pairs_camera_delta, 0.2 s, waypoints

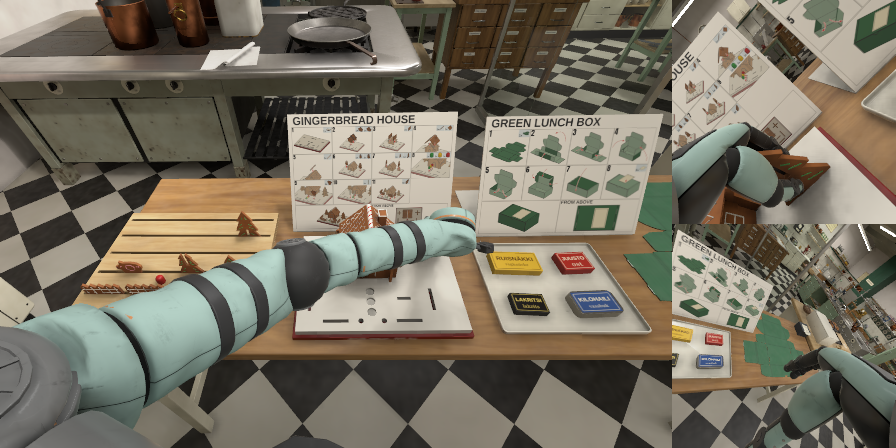R 502 48 238, 1 71 71, 73 -49 48, 81, tips 13 -10 103, 18 89 104, 3 90 105. L 217 51 751, 4 63 77, 3 77 -63, 12, tips 13 -27 104, 18 -52 105, 3 -52 105. Base. Camera 1486, -1 -70 -71

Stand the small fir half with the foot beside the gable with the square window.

R: rotation rx=+0.0 ry=+0.1 rz=+0.0 thumb thumb_x=+0 thumb_y=+0 thumb_z=+0 | L: position x=+0 y=-1 z=-1 grip=+1 thumb thumb_x=+0 thumb_y=+1 thumb_z=+0 index index_x=+0 index_y=+0 index_z=+0 middle middle_x=+0 middle_y=+0 middle_z=+0 | base forward=+0 left=+0 turn_left=+0.0
